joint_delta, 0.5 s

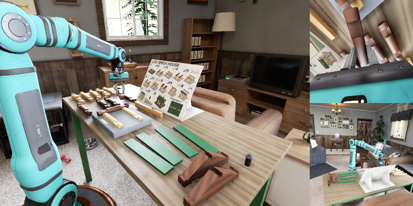R joints -31 -3 110 0 73 -36, 534 284 92, 0 1 -100, -92 40 0, 28. Camera 77 -614 405, 59 72 -37, 77 -64 -2

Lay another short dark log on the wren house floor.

R568425558495518665497
